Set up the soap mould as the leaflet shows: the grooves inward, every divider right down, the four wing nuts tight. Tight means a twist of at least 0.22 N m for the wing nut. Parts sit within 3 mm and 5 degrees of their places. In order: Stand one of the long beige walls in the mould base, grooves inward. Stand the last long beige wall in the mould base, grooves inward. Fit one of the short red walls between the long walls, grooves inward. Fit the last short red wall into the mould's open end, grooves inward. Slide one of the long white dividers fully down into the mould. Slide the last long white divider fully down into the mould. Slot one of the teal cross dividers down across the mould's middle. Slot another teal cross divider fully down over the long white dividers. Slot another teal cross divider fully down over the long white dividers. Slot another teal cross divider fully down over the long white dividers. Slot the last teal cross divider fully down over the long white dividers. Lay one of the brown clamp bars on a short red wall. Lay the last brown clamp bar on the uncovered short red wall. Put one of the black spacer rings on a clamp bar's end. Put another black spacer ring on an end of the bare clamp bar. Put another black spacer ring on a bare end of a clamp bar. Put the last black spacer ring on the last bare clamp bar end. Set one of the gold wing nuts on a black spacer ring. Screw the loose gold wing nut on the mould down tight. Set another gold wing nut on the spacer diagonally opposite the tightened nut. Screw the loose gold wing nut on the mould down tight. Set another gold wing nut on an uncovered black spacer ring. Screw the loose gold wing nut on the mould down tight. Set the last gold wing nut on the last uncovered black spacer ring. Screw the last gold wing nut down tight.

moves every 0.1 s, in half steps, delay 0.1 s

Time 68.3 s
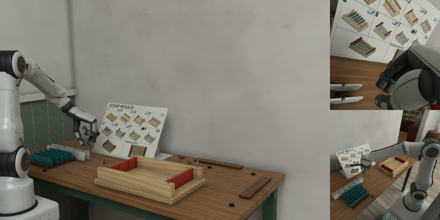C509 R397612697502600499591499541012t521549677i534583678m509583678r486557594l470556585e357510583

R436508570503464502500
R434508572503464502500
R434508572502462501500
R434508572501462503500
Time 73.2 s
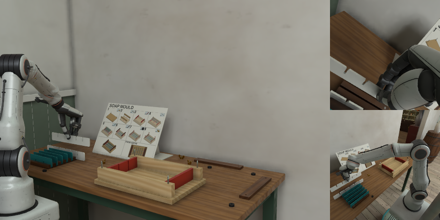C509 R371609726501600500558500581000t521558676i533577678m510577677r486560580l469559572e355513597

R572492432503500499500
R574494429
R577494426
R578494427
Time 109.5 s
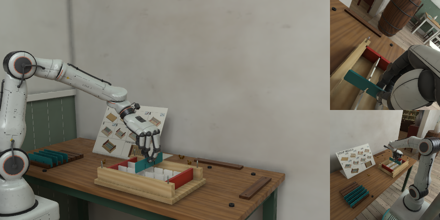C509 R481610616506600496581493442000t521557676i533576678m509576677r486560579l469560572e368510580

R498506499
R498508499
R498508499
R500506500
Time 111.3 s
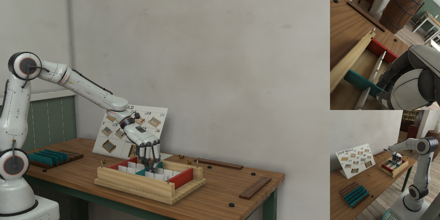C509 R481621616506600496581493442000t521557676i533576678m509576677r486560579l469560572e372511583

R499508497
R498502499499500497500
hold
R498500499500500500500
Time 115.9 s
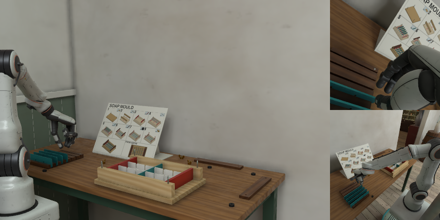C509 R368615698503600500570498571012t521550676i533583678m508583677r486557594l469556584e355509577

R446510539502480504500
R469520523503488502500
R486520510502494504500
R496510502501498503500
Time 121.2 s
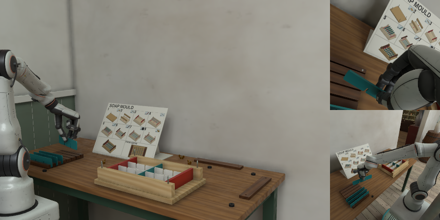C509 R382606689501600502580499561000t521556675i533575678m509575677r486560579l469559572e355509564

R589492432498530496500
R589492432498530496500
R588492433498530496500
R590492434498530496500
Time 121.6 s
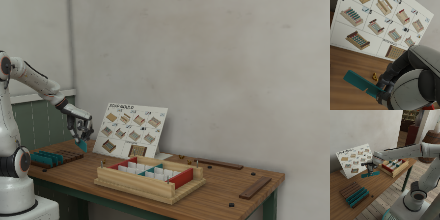C509 R401604674501600502591498542000t521556675i533575678m509575677r486560579l469559572e352510557

R590492434499530497500
R588492433499532497500
R589492432498532496500
R591492433498530496500
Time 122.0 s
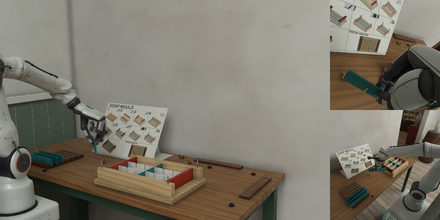C509 R418602662501600502597498523000t521556675i533575678m509575677r486560579l469559572e349511556

R590492434498530496500
R587492435498530496500
R588492433498530496500
R588490433498530496500
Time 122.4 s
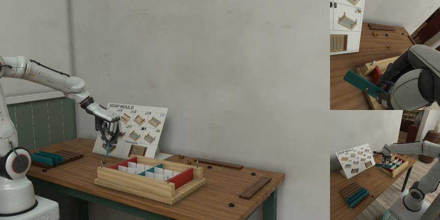C509 R437601648502600501600498501000t521556675i533575678m509576677r486560579l469559572e346510559

R588492433496532495500
R590492434496532495500
R590492434498530496500
R588492433499530494500
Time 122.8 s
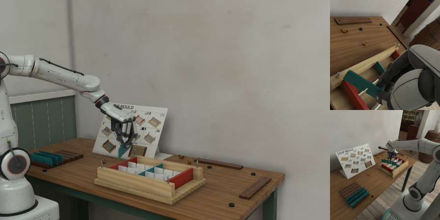C509 R459599632503600500597497476000t521556675i533575678m509576677r486560579l469559572e351509568

R588492433498530496500
R587492435498530496500
R586494437498530496500
R578500441498526496500
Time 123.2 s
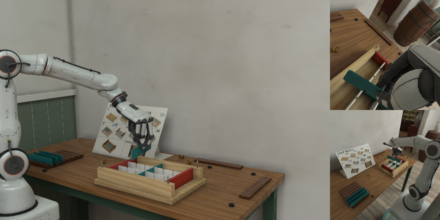C509 R476597620504600500590497457000t521556675i533575678m509576677r486560579l469559572e358509574

R565510451498522496500
R543524466498516496500
R525538480497510498500
R512542493
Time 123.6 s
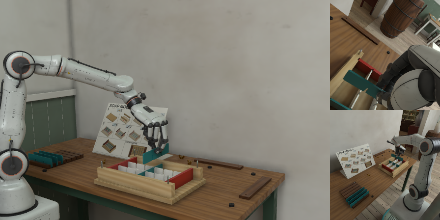C509 R490600610504600499582496443000t521556675i533575678m509576677r486560579l469559572e369510579

R504538498
R498520499499500497500
R498506499
hold
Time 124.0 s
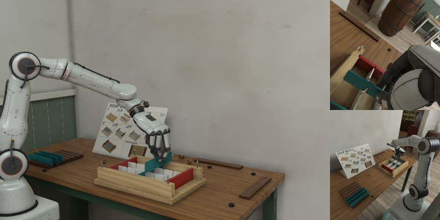C509 R492607609505600497581495442000t521556675i533575678m509576677r486560579l469559572e372511580

hold
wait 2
R497498501
hold
hold
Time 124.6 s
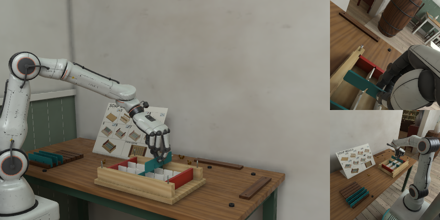C509 R491607609505600497581494442000t521556675i533575678m509576677r486560579l469559572e372511580

hold
R498500499
R498504499
R498508499498502499500
R498510499
R498510499
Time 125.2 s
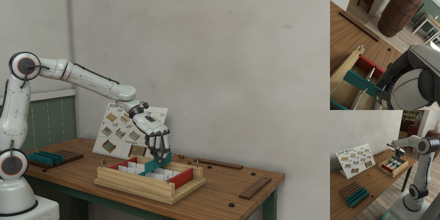C509 R491608609505600497581494441000t521556675i533575678m509576677r486560579l469559572e372511581

R498508499
R498508499
R500508500
R500508500
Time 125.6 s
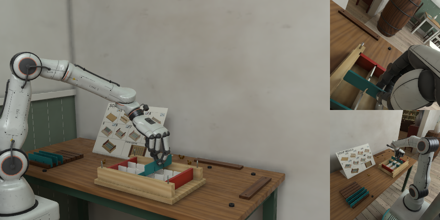C509 R491611608506600496581493441000t521556675i533575678m509576677r486560579l469559572e373511581

R498508499
R498506499
hold
Rm499486493r499501500
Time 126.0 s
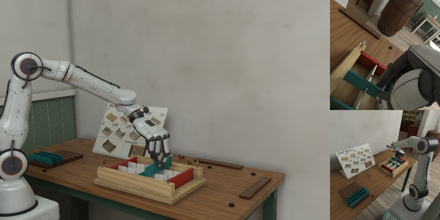C509 R491613609506600496581493441000t521556675i533575678m509576677r486560579l469559572e374512582

hold
hold
R498508499
R498516499
R498522499
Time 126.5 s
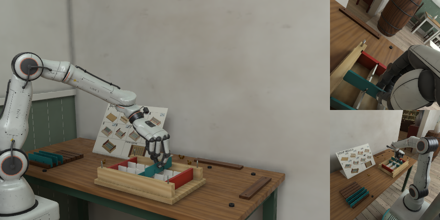C509 R491614608506600496581493441000t521556675i533575678m510576677r485561580l469559572e374512582

R498520499
R498522499
R498520499
R498518499
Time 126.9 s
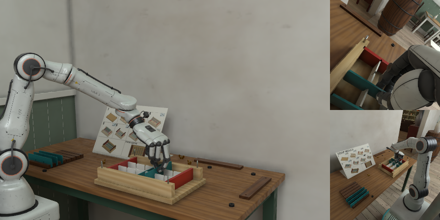C509 R491619608505600496581493441000t521556675i533575678m510576677r485561580l469559572e375512583

R498516499
R498514499
R500510500
R500506500
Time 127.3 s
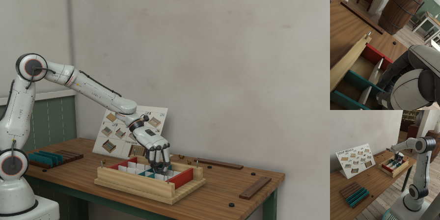C509 R491622608506600496580493441000t521556675i533575678m510576677r485561580l469559572e377513583

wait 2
Rt501514495i498493497m499492496
Rt499500500i500499500m500499500
Rt500499500i500501500m500501500
Rt500499500i500502500m500502500
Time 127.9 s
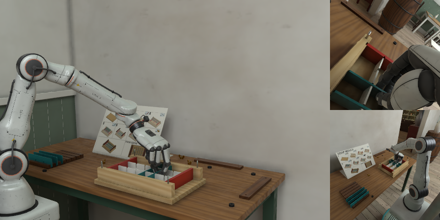C509 R492623608506600496581493441001t521554676i534576678m510576677r485561580l469559572e377513583

Rt500499500i500502500m500502500
Rt500498500i500503500m500503500
Rt500497500i500503500m500504500
Ri500504500m500504500r500499501l500499501
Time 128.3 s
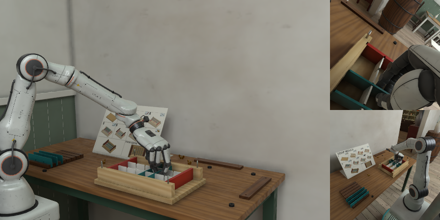C509 R491623608506600496581493441005t521552676i533579678m510579677r485561580l469559572e377513584

Ri500504500m500503500r500500505l501497504
Rr500498505l501498504
R497486501m499501500r500498510l501498508
R497464501t500499501l501500505
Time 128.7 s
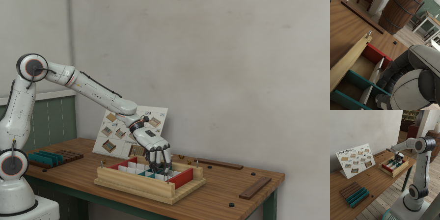C509 R491623608506600496581493441011t521551676i533583678m510583677r486559584l469557576e377513584

R491440503500498500500t501500500i500499500m499500500r500499507l501499507
R478424512500494500500t501504499i500498499m500498499r500500501l501500502
R455432528500486500500t501500500i501500500m500500501r500500502l500500502
R432460546499478502500t500499501i500501501l500500501
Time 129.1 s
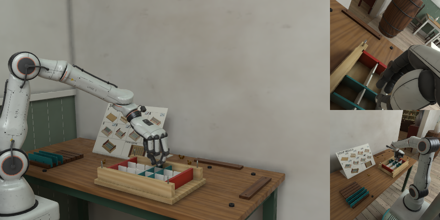C509 R488610611506600497582493444008t522552675i533582677m509582677r486558592l470556583e371511581

R415486557499472502500i500501501m500501501
R410500558501470503500
R408506557502470504500
R410508558502472504500
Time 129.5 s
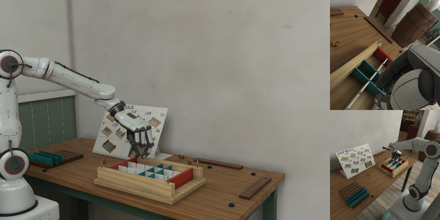C509 R470607623507600497592493462011t521550677i534583678m509583678r486558593l469556584e358509574

R409508560502472504500
R409508560501470506500
R410508558501470506500
R412508560501470506500
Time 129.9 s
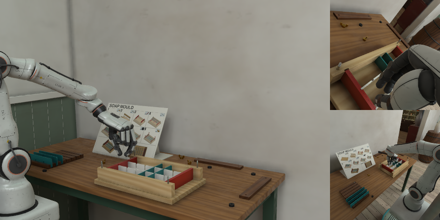C509 R450608636506600498598493483011t521550677i534583678m509583678r486558593l469556584e349509566

R410508561502470504500
R410508561502470504500
R410508558501470506500
R412508560501470506500
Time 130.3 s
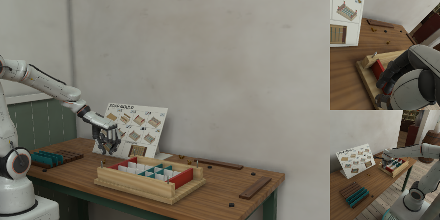C509 R431610649506600499600494505011t521550677i534583678m509583678r486558593l469556584e347510558

R409508560501470506500
R412508560501470506500
R410508561501470506500
R412508560501470506500
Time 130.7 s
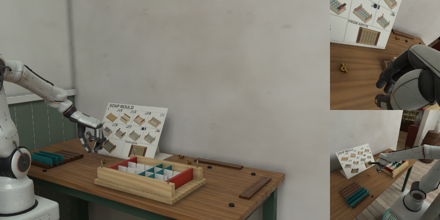C509 R408611663505600500596495529011t521550677i534583678m509583678r486558593l469556584e351511556

R410508558501470506500
R410508558501470506500
R409508560500468504500
R410508561500468504500
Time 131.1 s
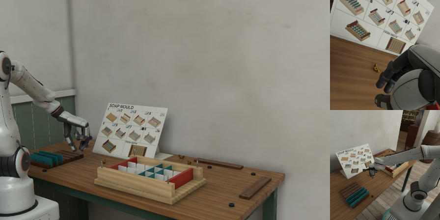C509 R391613674504600500588496547011t521550677i534583678m509583678r486558593l469556584e354510558

R410506561501470506500
R410508561501470506500
R412506560501470506500
R412506560500470504500
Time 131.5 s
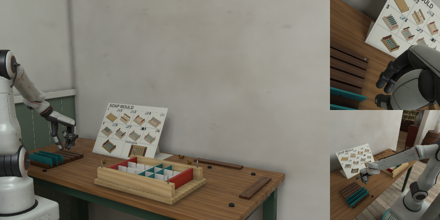C509 R371614687503600500575498566011t521550677i534583678m509583678r486558593l469556584e355509566

R415506557501472503500
R425508549502476504500
R443510537502480504500
R467518522501488503500
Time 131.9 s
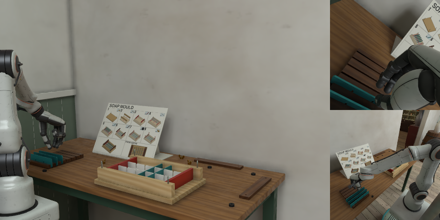C509 R354616699502600500561499579011t521550677i534583678m509583678r486558593l469556584e354509576

R486520510501494503500
R496512502502498504500
R501502498
hold
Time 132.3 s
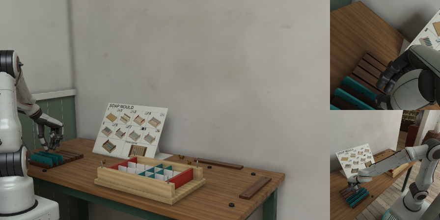C509 R351619701501600500558500582011t521550677i534583678m509583678r486558593l469556584e353510580

hold
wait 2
R504500498
hold
hold
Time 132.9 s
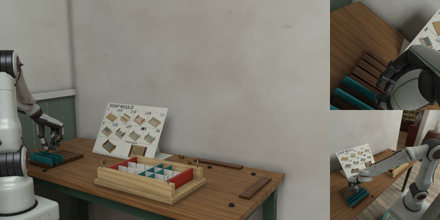C509 R351619701501600500558500581011t521550677i534583678m509583678r486558593l469556584e353509580

hold
R502508497
R502520497
R501526498
R501524498
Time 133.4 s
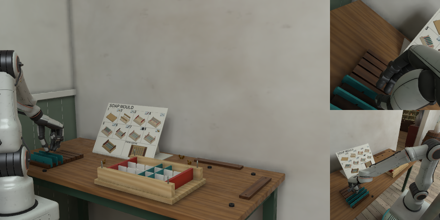C509 R351621701501600500558500581011t521550677i534583678m509583678r486558593l469556584e353510581

R501520498
R502518497
R501512498
R501502498
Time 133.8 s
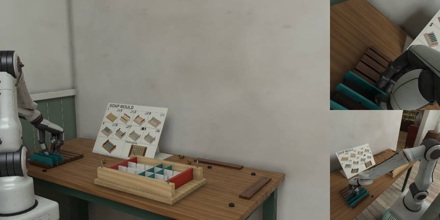C509 R351626701501600500558500581011t521550677i534583678m509583678r486558593l469556584e353510583

hold
Rt500503500i500496500m500497500
Rt500505500i500494500m500495500
Rt500505500i500494500m500494500
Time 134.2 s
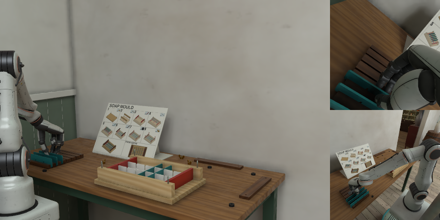C509 R351627701501600500558500581010t521551677i534582678m509583678r486558593l469556584e353510584

Rt500505500i500494500m500494500
R501496498t500501499i500498499m500499499
R501482498t501513496i498494497m500495497r500500498l501500499
R501464498t503525490i497489495m499490494r500500496l501501496
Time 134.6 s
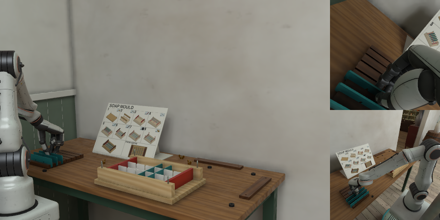C509 R351627701501600500558500581001t521554677i534576679m509577679r486558593l469556584e353510584

R501450498t504533486i496484493m499486492r500500496
R501446498r500500496l501501496
R500452500i496483493m499485493r500500496l501501497
R501466498r500501496l501501497
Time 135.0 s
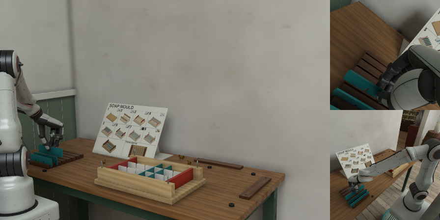C509 R351617701501600500558499581000t522557676i534576678m509577677r486558589l470557580e354509579

R501482498r500501496l500501497
hold
R501500498r500501496l500501497
hold
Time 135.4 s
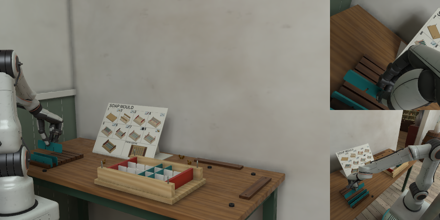C509 R351613701500600500558500581000t522557676i533576678m510576678r486558584l470558576e354509577

R505498496r500501497l500501497
R521494485500506500500r499502497
R541490474500516500500
R559486460501522498500
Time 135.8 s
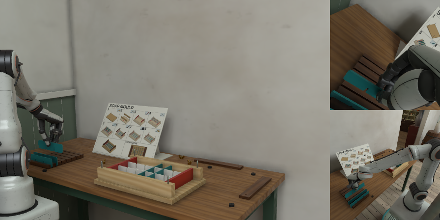C509 R353613700501600500560500580000t522557676i533576678m510576678r486560580l469559573e354509576

R573484450501528498500
R585482443501532498500
R587482442501534498500
R588482440499534497500
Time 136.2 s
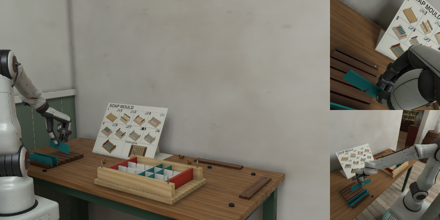C509 R370609689501600501576499564000t522557676i533576678m510576678r485561580l469559572e355509565

R590482439499534497500
R588482440499534497500
R590482439498534496500
R588482440498534496500
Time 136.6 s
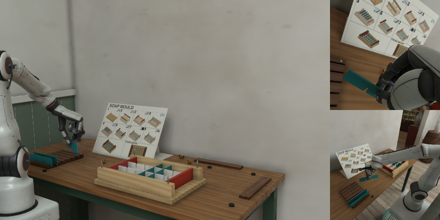C509 R390605676501600502590498543000t522557676i533576678m510576678r485561580l469559572e354510557

R587482442498534496500
R587482442499534494500
R590482442499534494500
R588482440498534496500
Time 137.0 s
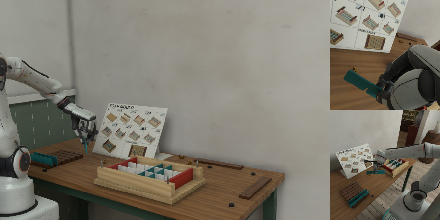C509 R406602665502600502598497522000t522557676i533576678m510576678r485561580l469559572e351511555

R590482442498534496500
R590482442496534495500
R588482440496534495500
R588482440499534494500
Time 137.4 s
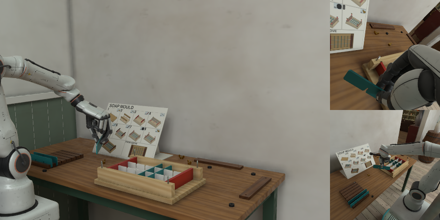C509 R426598652503600501600497497000t522557676i533576678m510576678r485561580l469559572e348511557

R590482442499534494500
R588482440496534495500
R590482442496536495500
R589482443498534496500
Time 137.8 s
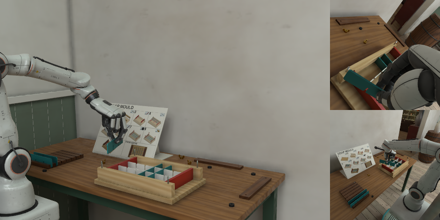C509 R448594638504600499595495469000t522557676i533576678m510576678r485561580l469559572e350509566

R589486443498534496500
R581502445498532496500
R570524455496526495500i497484494m498485492
R549546468496518495500
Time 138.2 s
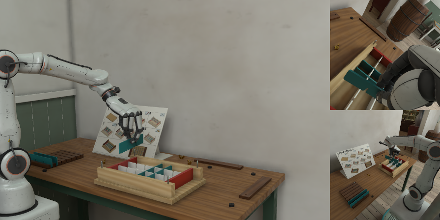C509 R464593627504600498586495449000t522557676i533576678m510576678r485561580l469559572e356509572

R528560482498510496500
R510558492
R501544498499502497500
R498524499
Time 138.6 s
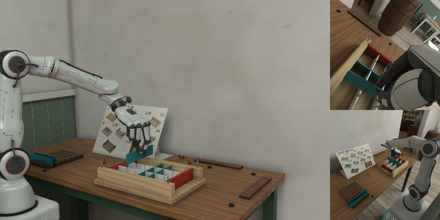C509 R471604623505600496581493442000t522557676i535575678m509576678r485561580l469559572e362510578

R500506500
hold
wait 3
R497500501
hold
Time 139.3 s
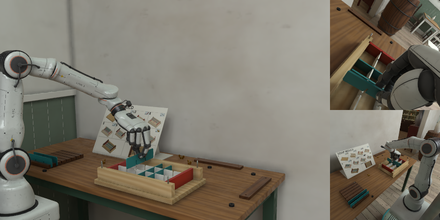C509 R471607623506600496581492441000t522557676i535575678m509576678r485561580l469559572e363510579

R498498499
hold
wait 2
R498502499500502500500
R498506499
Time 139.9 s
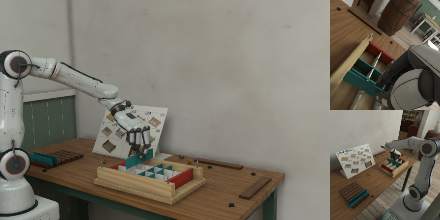C509 R471607623506600496581493441000t522557676i535575678m509576678r485561580l469559572e363510579

R500510500500502500500
R501510498500502500500
R499508497
R498508499
